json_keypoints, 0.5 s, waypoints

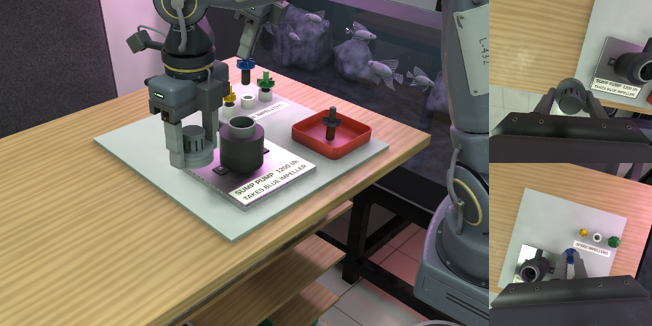R 566 160 184, 30 9 -95, 29 -96 0, 12. L 417 437 149, 0 0 -100, 6 -100 0, 58. Camera -74 874 549, 56 -62 -54, -74 -67 0
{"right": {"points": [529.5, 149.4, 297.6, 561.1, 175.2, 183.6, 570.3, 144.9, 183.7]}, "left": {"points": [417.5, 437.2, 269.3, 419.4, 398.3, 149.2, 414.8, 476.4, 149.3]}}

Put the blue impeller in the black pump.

{"right": {"points": [442.0, 256.2, 297.9, 475.1, 276.7, 183.9, 480.9, 257.5, 183.9]}, "left": {"points": [417.5, 437.1, 269.3, 419.2, 403.3, 149.3, 415.1, 471.4, 149.4]}}
